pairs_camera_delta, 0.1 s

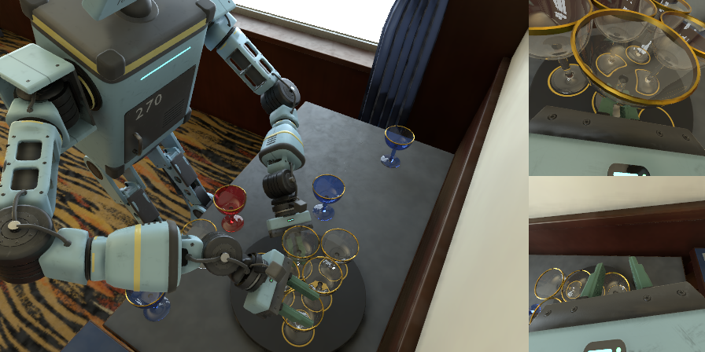R 85 252 710, 79 56 25, -29 70 -65, 44. L 88 222 970, 23 96 -16, -96 20 -20, 12. Base. Camera 920, 0 -67 -74

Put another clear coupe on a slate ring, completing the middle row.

R: position x=+0 y=+0 z=+0 | L: position x=+0 y=+4 z=+3 grip=-4 | base forward=+0 left=+0 turn_left=+0.0
